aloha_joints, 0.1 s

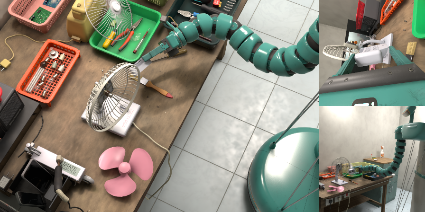R joints 65 2 -12 23 54 -27 -18, 643 -421 150, 96 22 -17, -4 -50 -87, 97. Torso joints 737. Camera 850 459 1567, -12 -43 -89, -95 31 -2
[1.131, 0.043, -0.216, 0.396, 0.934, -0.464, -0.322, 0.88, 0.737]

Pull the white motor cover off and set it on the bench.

[1.097, -0.007, -0.178, 0.435, 0.984, -0.434, -0.539, 0.73, 0.738]
